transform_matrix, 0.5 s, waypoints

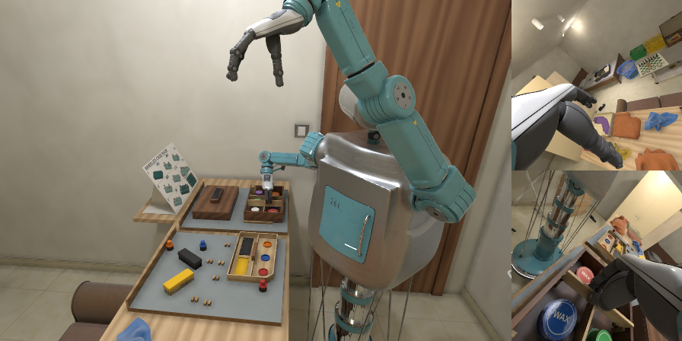R 1 -589 84, 0 4 -100, 63 78 3, 0, tips 15 38 124, 23 53 126, 6 53 125. L 447 8 775, 19 0 -98, -98 0 -19, 96, tips 15 12 123, 21 -106 124, 4 -106 125. Base. Camera 801 566 847, -49 -78 -39, -85 53 -1
right matrix: -0.777 0.629 -0.001 0.001 0.628 0.777 0.038 -0.589 0.025 0.030 -0.999 0.084; gripper: 0.000; thumb: 0.015 0.038 0.124; index: 0.023 0.053 0.126; middle: 0.006 0.053 0.125
left matrix: 0.000 -0.981 0.195 0.447 -1.000 -0.001 -0.002 0.008 0.002 -0.195 -0.981 0.775; gripper: 0.096; thumb: 0.015 0.012 0.123; index: 0.021 -0.106 0.124; middle: 0.004 -0.106 0.125
base: 0.000 0.000 0.000

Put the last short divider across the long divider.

right matrix: -0.782 0.623 0.006 0.001 0.623 0.782 0.029 -0.590 0.014 0.026 -1.000 0.071; thumb: 0.017 0.054 0.118; index: 0.022 0.043 0.122; middle: 0.006 0.047 0.122
